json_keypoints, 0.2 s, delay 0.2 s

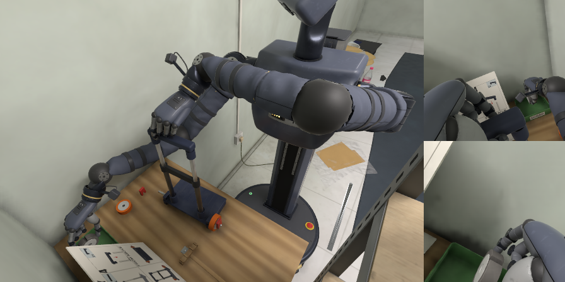R 729 -369 833, 26 17 -95, 97 -2 26, 34, tips 15 13 124, 15 80 125, 7 45 63, -10 43 56, -22 42 51. L 428 -247 1132, 20 -31 -93, -98 -6 -19, 9, tips 17 -32 123, 15 -66 125, 6 -45 63, -10 -43 56, -22 -42 51. Base. Camera 715 182 1545, -56 -47 -68, -60 80 -6
{"right": {"points": [698.2, -389.5, 947.2, 702.9, -368.5, 826.1, 755.2, -369.4, 840.1], "thumb": [15.0, 13.2, 124.3], "index": [14.6, 79.6, 125.2], "middle": [6.5, 45.1, 62.9], "ring": [-10.1, 43.2, 55.7], "little": [-21.9, 41.6, 51.3]}, "left": {"points": [403.6, -210.2, 1243.8, 413.8, -248.2, 1129.5, 441.9, -246.4, 1135.0], "thumb": [16.6, -31.6, 122.5], "index": [15.2, -65.5, 125.1], "middle": [6.4, -45.1, 62.7], "ring": [-10.4, -42.8, 55.9], "little": [-21.9, -41.6, 51.1]}, "base": [0.0, 0.0, 0.000]}

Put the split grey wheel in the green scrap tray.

{"right": {"points": [699.4, -390.2, 903.7, 711.6, -369.3, 784.6, 749.0, -369.9, 794.6], "thumb": [15.3, 31.6, 122.1], "index": [16.3, 62.0, 122.3], "middle": [6.5, 44.4, 62.7], "ring": [-10.4, 42.6, 55.8], "little": [-21.3, 40.8, 51.6]}, "left": {"points": [406.4, -211.8, 1232.7, 419.6, -248.3, 1118.7, 439.2, -247.1, 1122.3], "thumb": [20.2, -68.8, 104.0], "index": [24.3, -22.4, 101.2], "ring": [-10.6, -43.1, 55.7], "little": [-21.5, -41.5, 51.0]}}
